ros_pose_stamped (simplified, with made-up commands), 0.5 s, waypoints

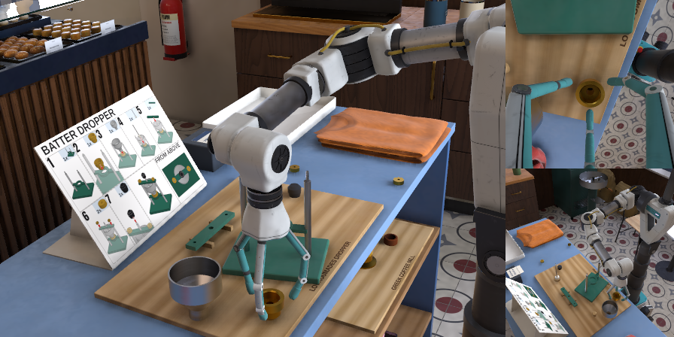R 361 176 48, 0 0 -100, -100 9 0, 75, tips 0 -44 200, 38 22 199, -38 22 200. Base. Camera -232 905 765, 58 -69 -43, -78 -63 -5
pose: {position: {x: 0.3608, y: 0.1758, z: 0.0485}, orientation: {x: -0.673, y: 0.740, z: 0.000, w: 0.000}}
gripper: {position: 0.0750}
thumb: {thumb_x: 0.0000, thumb_y: -0.0439, thumb_z: 0.1996}
index: {index_x: 0.0384, index_y: 0.0218, index_z: 0.1995}
middle: {middle_x: -0.0378, middle_y: 0.0219, middle_z: 0.1995}
base: {forward: 0.0000, left: 0.0000, turn_left: 0.000}

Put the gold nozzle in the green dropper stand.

pose: {position: {x: 0.3620, y: 0.1747, z: 0.0489}, orientation: {x: -0.674, y: 0.738, z: 0.000, w: -0.001}}
gripper: {position: 0.0720}
thumb: {thumb_x: 0.0000, thumb_y: -0.0409, thumb_z: 0.1996}
index: {index_x: 0.0354, index_y: 0.0208, index_z: 0.1995}
middle: {middle_x: -0.0358, middle_y: 0.0209, middle_z: 0.1995}
